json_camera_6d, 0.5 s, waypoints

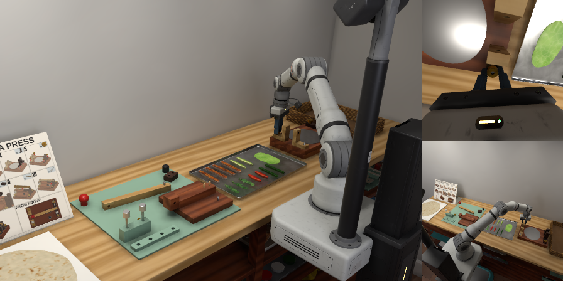R 309 -48 2180, -4 92 40, -52 32 -79, 25. Base. Camera 890, 4 -92 -40
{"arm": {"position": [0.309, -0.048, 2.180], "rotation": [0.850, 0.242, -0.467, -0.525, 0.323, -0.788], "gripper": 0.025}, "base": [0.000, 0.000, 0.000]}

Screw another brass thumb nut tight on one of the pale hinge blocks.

{"arm": {"position": [0.309, -0.048, 2.180], "rotation": [-0.111, 0.403, -0.908, -0.993, -0.081, 0.085], "gripper": 0.000}, "base": [0.000, 0.000, 0.000]}
